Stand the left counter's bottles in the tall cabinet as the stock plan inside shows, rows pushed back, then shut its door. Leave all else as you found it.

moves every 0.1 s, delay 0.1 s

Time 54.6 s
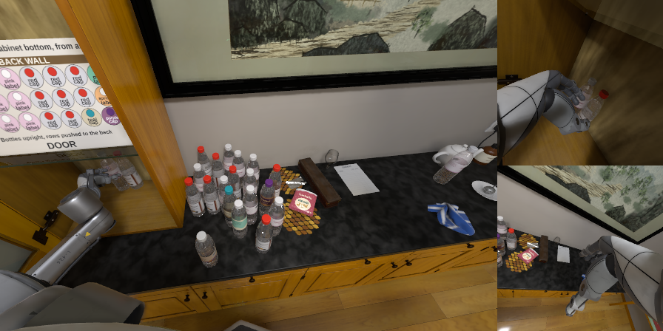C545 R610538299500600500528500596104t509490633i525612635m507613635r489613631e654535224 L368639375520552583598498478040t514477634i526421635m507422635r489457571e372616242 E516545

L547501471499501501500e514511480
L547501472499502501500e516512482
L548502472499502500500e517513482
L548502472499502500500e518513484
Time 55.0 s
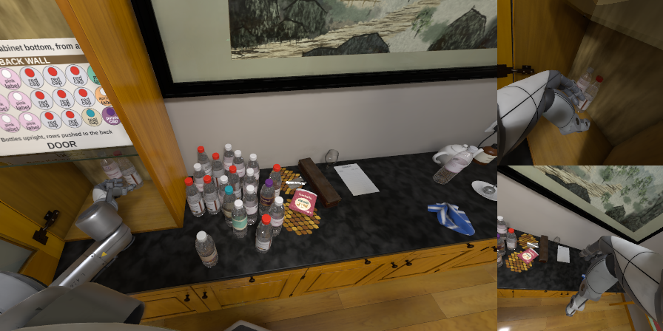C545 R610538299500600500528500596104t509490633i525612635m507613635r489613631e654535224 L388639363520553582597499477040t514477634i526421635m507422635r489457571e378620233 E516545

L548502472499502500500e520513485
L548502473499502500500e523514487
L549501475499502500500e525515489
L550501477499502500500e527516493
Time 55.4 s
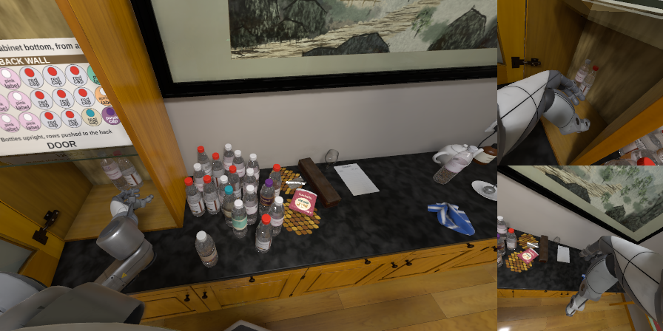C545 R610538299500600500528500596104t509490633i525612635m507613635r489613631e654535224 L408640351521555581597499476040t514477634i526421635m507422635r489457571e387626226 E516545

L551500479499502500500e528517496
L551500483498502500500e530517500
L551499486499502500500e532517504
L552498489499503500500e533517507
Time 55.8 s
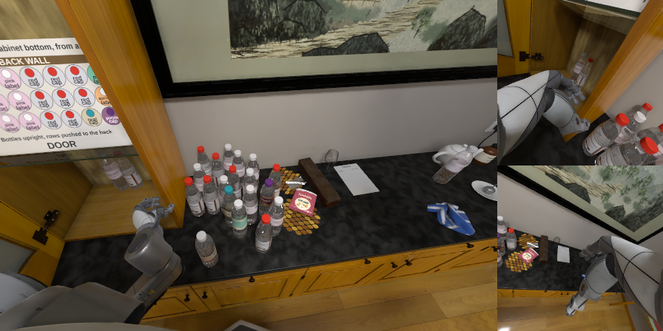C545 R610538299500600500528500596104t509490633i525612635m507613635r489613631e654535224 L430640343522557580597499474040t514477634i526421635m507422635r489457571e399633224 E516545

L554497490499504500500e535518509
L554496491499504500500e536516511
L554495491499504500500e537515511
L554493492499504500500e530512520
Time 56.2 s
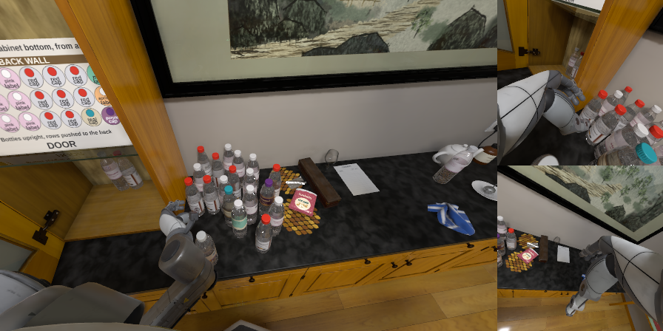C545 R610538299500600500528500596104t509490633i525612635m507613635r489613631e654535224 L452639339524558578596500471040t514477634i526421635m507422635r489457571e414641226 E516545

L554493492498504500500e523511529
L553493492498505500500e519509536
L551493492499505500500e525509530
L542494493499504501500e529507518
